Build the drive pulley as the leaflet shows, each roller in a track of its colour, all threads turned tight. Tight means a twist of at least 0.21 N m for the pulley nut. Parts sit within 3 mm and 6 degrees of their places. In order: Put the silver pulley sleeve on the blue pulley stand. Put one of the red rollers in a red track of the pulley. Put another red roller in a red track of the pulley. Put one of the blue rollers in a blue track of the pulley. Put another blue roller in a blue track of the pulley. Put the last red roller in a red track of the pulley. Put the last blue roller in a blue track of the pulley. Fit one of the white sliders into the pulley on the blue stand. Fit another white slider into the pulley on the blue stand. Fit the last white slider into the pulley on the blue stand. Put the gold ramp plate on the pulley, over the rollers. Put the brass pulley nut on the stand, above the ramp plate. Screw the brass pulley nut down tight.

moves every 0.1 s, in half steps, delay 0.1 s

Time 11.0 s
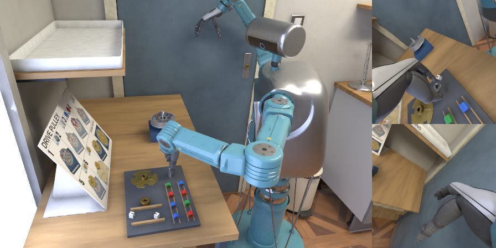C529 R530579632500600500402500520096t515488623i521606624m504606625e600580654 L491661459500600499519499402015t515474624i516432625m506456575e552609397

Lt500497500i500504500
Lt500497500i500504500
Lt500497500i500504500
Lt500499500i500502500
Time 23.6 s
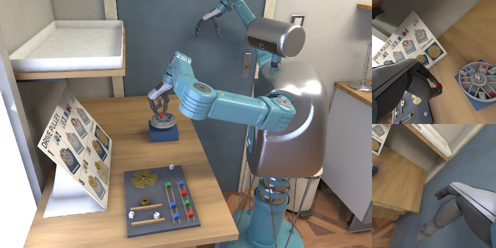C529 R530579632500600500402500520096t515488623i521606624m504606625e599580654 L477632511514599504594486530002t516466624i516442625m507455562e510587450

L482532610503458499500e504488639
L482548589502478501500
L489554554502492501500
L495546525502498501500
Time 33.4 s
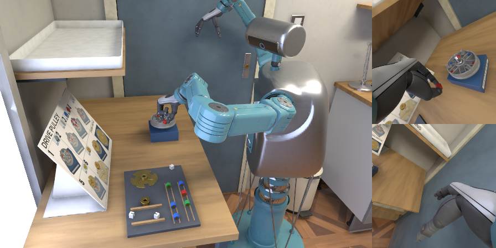C529 R530579632500600500402500520096t515488623i521606624m504606625e600579654 L481638511485599506591516462002t515467624i516443625m507455563e522593422

L474524596e451496606
L482528566
L490530533
L496520511
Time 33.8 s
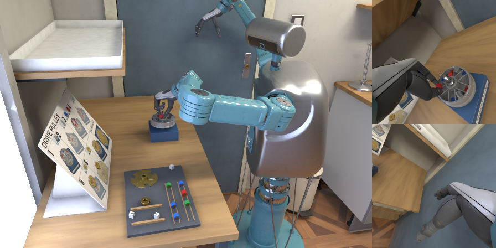C529 R530579632500600500402500520096t515488623i521606624m504606625e600580654 L477642528484599505593517467002t515467624i516443625m507455563e511592444

L498510503
hold
hold
hold
L495504497499492497500
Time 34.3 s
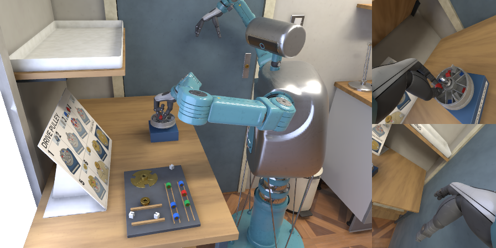C529 R530579632500600500402500520096t515488623i521606624m504606625e600580654 L476645530484599506593517467002t515467624i516443625m507455563e510594445

L491508495500486493500
L492510498
L498510499499496497500
L501508498
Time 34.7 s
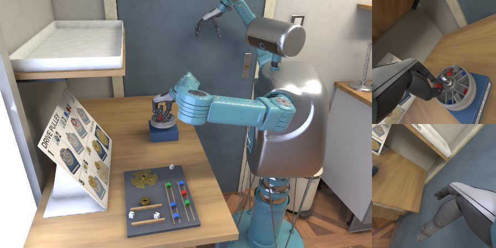C529 R530579632500600500402500520096t515488623i521606624m504606625e600580654 L475646529487599505595514473002t515467624i516443625m507455563e509594447

L504504498
L505502499
L503502499t503488496
L500504500
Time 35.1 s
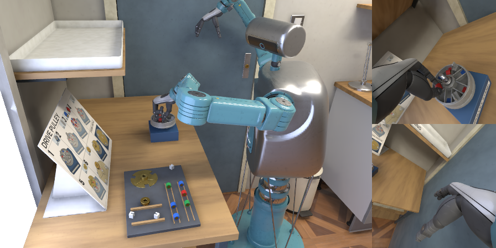C529 R530579632500600500402500520096t515488623i521606624m504606625e600580654 L476647529487599504595514473002t515466624i516443625m507455563e509595447

L499504502
hold
hold
hold
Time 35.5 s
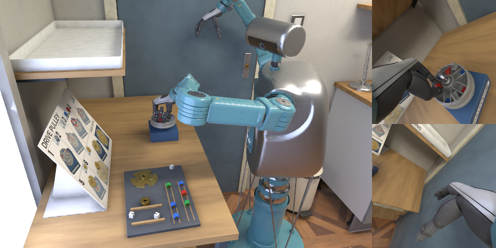C529 R530579632500600500402500520096t515488623i521606624m504606625e600580654 L475648529487599504595513473002t516466624i516442625m507455563e509595447

L500500500499500502500t501494498i501506498
L500500500497500501500t499500500i500501500
Lt500501500i500499500
Lt500502500i500498500
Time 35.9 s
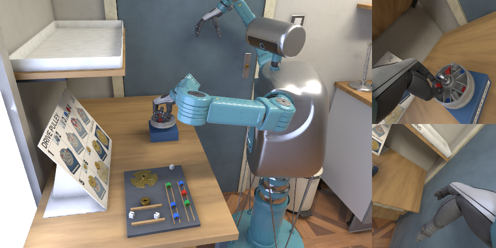C529 R530579632500600500402500520096t515488623i521606624m504606625e600580654 L475648529487599503595514473003t516467624i516442625m507455563e509595447

hold
L500500500503500499500
hold
L500498500i499498500m500500502
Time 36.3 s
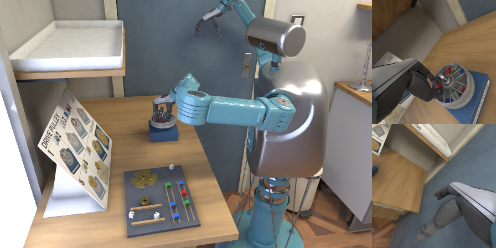C529 R530579632500600500402500520096t515488623i521606624m504606625e600580654 L475648529487599504595513473006t516469624i516440625m507455563e509595447

L500488500m500501503
L500476496i499498500m500500504
L503464479t499501501m500500504e513476475
L509456457500502500500t499503501i499497500m500500504
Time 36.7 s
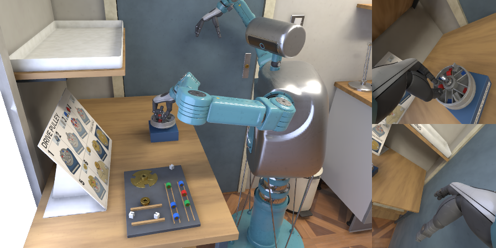C529 R530579632500600500402500520096t515488623i521606624m504606625e600580654 L475646529487599504595513473006t516468624i516438626m507456566e509594446

L515464423498506499500m500499504
L520478396498512499500i500498500
L521492382496522500500m500500502
Re500502500 L522500380492530498500m499500502e586522379
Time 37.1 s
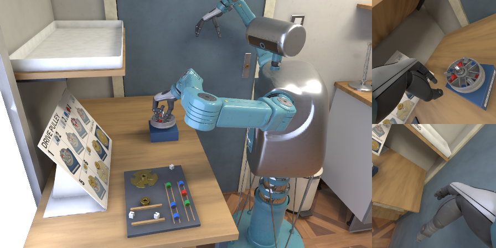C529 R530579632500600500402500520096t515488623i521606624m504606625e600579654 L478638513487599504594513469011t515471625i515435626m507455571e517592430

L523506381492534498500e596530389
L523510381491538499500m500500502e603540400
L522514380488542500500e605544416
L522516380488544500500e606544435
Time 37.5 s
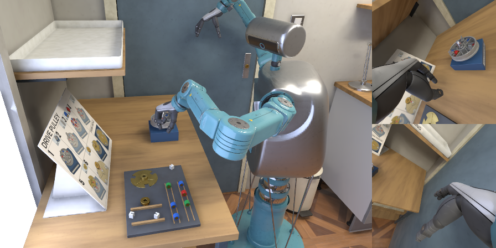C529 R530579632500600500402500520096t515488623i521606624m504606625e600579654 L483639488488599502584511446011t515471625i515435626m506455573e537599406

L522518380487546502500m500501501
L522520380488546505500
L521522382488546505500
L521522382488544505500
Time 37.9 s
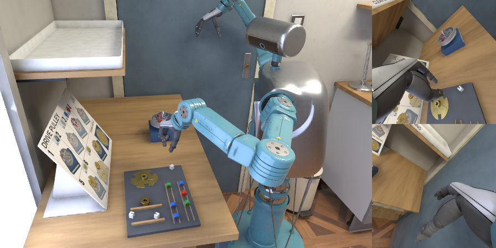C529 R530579632500600500402500520096t515488623i521606624m504606625e600579654 L488643462487599498561506421011t515471625i515435626m506456574e559608394

L522524383491542504500e558526492
L522526383491540504500e547524495
L522528383492536505500e536522498
L521530385492528505500
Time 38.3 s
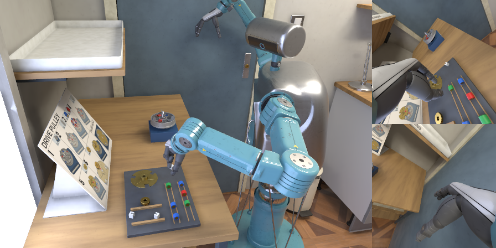C529 R530579632500600500402500520096t515488623i521606624m504606625e600580654 L493648436482598496535503406011t515471625i515435626m506457574e573613392

L519532393494518503500
L516530405
L513526431497504501500
L508520456
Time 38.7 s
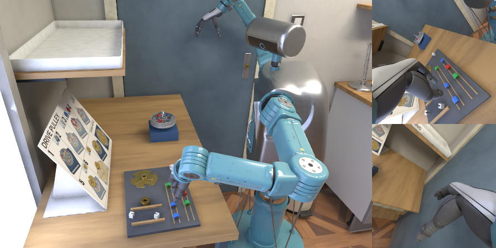C529 R530579632500600500402500520096t515488623i521606624m504606625e600580654 L497655413479598496521501402011t515471625i515435626m506457574e578616392

L503512479498500499500
hold
L500502500
hold
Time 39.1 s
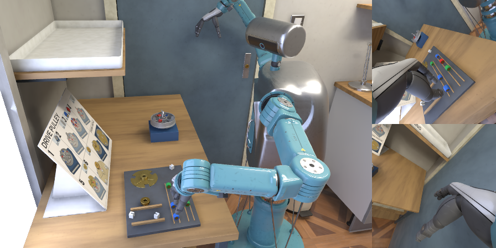C529 R530579632500600500402500520096t515488623i521606624m504606625e600579654 L498657407479598496520500402011t515471625i515435626m506457574e579616392

hold
hold
L500510500
L500522500500498500500
L502528501
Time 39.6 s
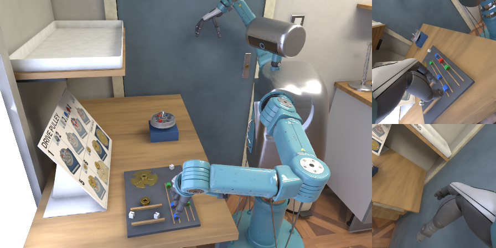C529 R530579632500600500402500520096t515488623i521606624m504606625e600579654 L498658407479598496520500402011t515471625i515435626m506457574e579616392

L502528501500498500500
L500526500
L500524500t500496500i500503500
L500514500t500494500i500505500
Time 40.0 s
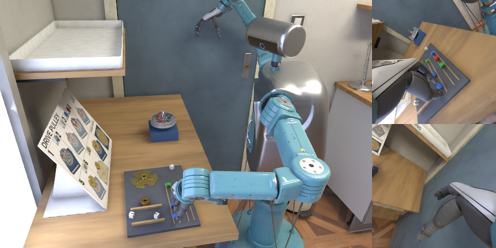C529 R530579632500600500402500520096t515488623i521606624m504606625e600579654 L498664408480598495522500402011t515471625i515435626m506457574e580616392

Lt500494500i500506500
Lt500494500i501506500
Lt500494500i501506500
Lt500495498i501505498
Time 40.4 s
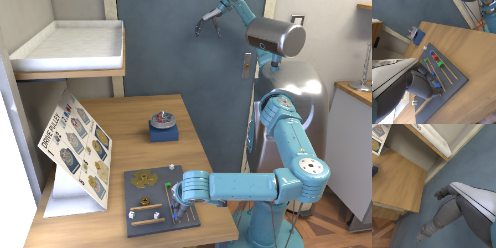C529 R530579632500600500402500520096t515488623i521606624m504606625e600579654 L498666408479598495522500402003t515466625i516440626m506457574e580616392

Lt501491496i501510496m500500497
Lt501486494i502514494
L500498500i502513495m500500497
L500488500m500500497e502504501
